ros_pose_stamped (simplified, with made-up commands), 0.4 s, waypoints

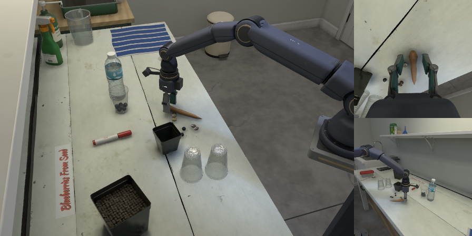R 682 -73 29, 0 0 -100, 8 -100 0, 46. Camera 231 700 771, 35 -65 -67, -88 -48 0
pose: {position: {x: 0.6825, y: -0.0733, z: 0.0290}, orientation: {x: -0.999, y: -0.040, z: 0.002, w: 0.000}}
gripper: {position: 0.0460}

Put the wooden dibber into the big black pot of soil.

pose: {position: {x: 0.6824, y: -0.0732, z: 0.0163}, orientation: {x: -0.999, y: -0.040, z: -0.001, w: 0.000}}
